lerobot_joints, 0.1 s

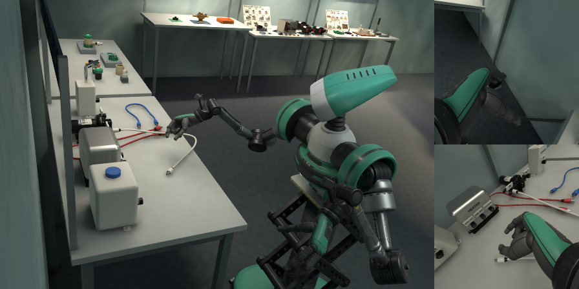R joints 8 41 25 121 38 -77 83, 524 -420 146, 62 47 -63, 49 -86 -16, 17, tips 15 24 124, 16 70 125, 6 44 74, -10 40 66, -21 39 59. L joints 18 47 23 134 39 -101 105, 479 372 227, 67 -42 -61, -33 -91 26, 96, tips 15 12 123, 21 -106 124, 4 -106 125, -13 -107 122, -28 -104 102. Torso joints 235. Base. Camera 1039 951 918, -42 -78 -47, -90 41 13
{"right_j1.pos": 7.9, "right_j2.pos": 41.5, "right_j3.pos": 25.5, "right_j4.pos": 121.0, "right_j5.pos": 38.0, "right_j6.pos": -77.1, "right_j7.pos": 83.4, "right_grip.pos": 18, "right_thumb_x.pos": 14.9, "right_thumb_y.pos": 24.4, "right_thumb_z.pos": 123.9, "right_index_x.pos": 15.5, "right_index_y.pos": 69.7, "right_index_z.pos": 125.2, "right_middle_x.pos": 6.3, "right_middle_y.pos": 43.7, "right_middle_z.pos": 74.4, "right_ring_x.pos": -9.9, "right_ring_y.pos": 40.0, "right_ring_z.pos": 66.1, "right_little_x.pos": -21.2, "right_little_y.pos": 38.9, "right_little_z.pos": 59.3, "left_j1.pos": 18.3, "left_j2.pos": 46.6, "left_j3.pos": 22.8, "left_j4.pos": 134.0, "left_j5.pos": 38.7, "left_j6.pos": -100.7, "left_j7.pos": 105.2, "left_grip.pos": 100, "left_thumb_x.pos": 15.1, "left_thumb_y.pos": 12.0, "left_thumb_z.pos": 123.1, "left_index_x.pos": 21.1, "left_index_y.pos": -105.7, "left_index_z.pos": 124.2, "left_middle_x.pos": 4.0, "left_middle_y.pos": -106.2, "left_middle_z.pos": 125.3, "left_ring_x.pos": -12.6, "left_ring_y.pos": -106.9, "left_ring_z.pos": 121.5, "left_little_x.pos": -28.1, "left_little_y.pos": -104.4, "left_little_z.pos": 102.2, "t1.pos": 234.6, "forward.pos": 0.0, "left.pos": 0.0, "turn_left.pos": 0.0}

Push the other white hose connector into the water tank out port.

{"right_j1.pos": 0.7, "right_j2.pos": 40.0, "right_j3.pos": 29.7, "right_j4.pos": 121.8, "right_j5.pos": 43.6, "right_j6.pos": -71.3, "right_j7.pos": 71.3, "right_grip.pos": 20, "right_thumb_x.pos": 15.0, "right_thumb_y.pos": 23.3, "right_thumb_z.pos": 123.9, "right_index_x.pos": 15.4, "right_index_y.pos": 70.8, "right_index_z.pos": 125.2, "right_middle_x.pos": 6.4, "right_middle_y.pos": 43.7, "right_middle_z.pos": 74.7, "right_ring_x.pos": -10.2, "right_ring_y.pos": 40.0, "right_ring_z.pos": 66.5, "right_little_x.pos": -20.8, "right_little_y.pos": 38.7, "right_little_z.pos": 59.3, "left_j1.pos": 18.3, "left_j2.pos": 46.6, "left_j3.pos": 22.7, "left_j4.pos": 134.0, "left_j5.pos": 38.6, "left_j6.pos": -100.7, "left_j7.pos": 105.3, "left_grip.pos": 100, "left_thumb_x.pos": 15.0, "left_thumb_y.pos": 12.0, "left_thumb_z.pos": 123.1, "left_index_x.pos": 21.1, "left_index_y.pos": -105.6, "left_index_z.pos": 124.2, "left_middle_x.pos": 4.0, "left_middle_y.pos": -106.2, "left_middle_z.pos": 125.3, "left_ring_x.pos": -12.6, "left_ring_y.pos": -106.9, "left_ring_z.pos": 121.5, "left_little_x.pos": -28.1, "left_little_y.pos": -104.4, "left_little_z.pos": 102.2, "t1.pos": 234.6, "forward.pos": 0.0, "left.pos": 0.0, "turn_left.pos": 0.0}
